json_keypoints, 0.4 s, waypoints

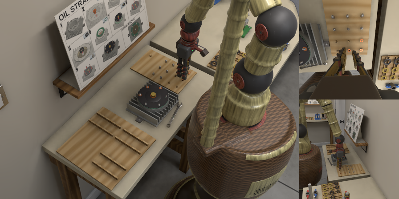R 389 16 59, 0 1 -100, 44 -90 -1, 22. Camera -601 755 1329, 56 -32 -77, -47 -88 3
{"arm": {"points": [389.5, 14.9, 179.0, 380.1, 34.3, 59.2, 398.6, -3.0, 58.9]}}

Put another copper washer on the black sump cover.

{"arm": {"points": [388.4, 15.0, 152.1, 379.4, 33.5, 32.0, 397.9, -3.8, 32.1]}}
